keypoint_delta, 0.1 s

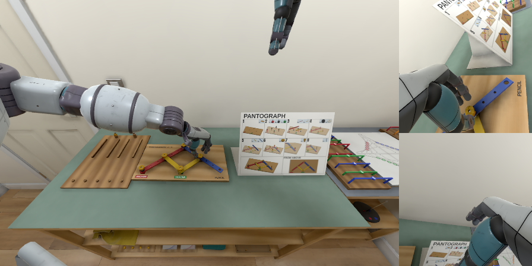R 208 42 433, 0 100 0, 45 0 89, 119, tips 21 -14 152, 30 130 154, 6 130 155. L 4 492 452, 0 100 -1, -78 0 -63, 31, tips 22 -32 153, 34 -84 155, 9 -84 155. Base. Camera 570, 0 63 77, 100 0 0

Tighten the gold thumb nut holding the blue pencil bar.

R500500500500501500500500500t500500500i500500500m500500500 L499514499501500505494500500t500499500i500502500m500501500 B500500500
